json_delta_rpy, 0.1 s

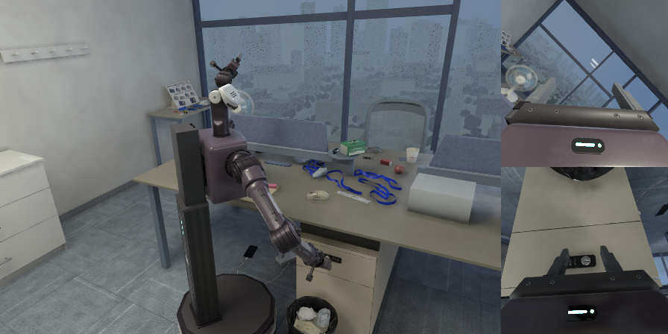R 435 -238 86, 57 42 -71, -59 81 0, 60. L 296 441 999, 56 77 30, 46 -60 65, 110. Base. Camera -386 -1378 1179, 35 86 -38, 92 -40 -5

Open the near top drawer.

{"right": {"position": {"x": 6.9, "y": 5.7, "z": 0.2}, "grip": 0.31}}
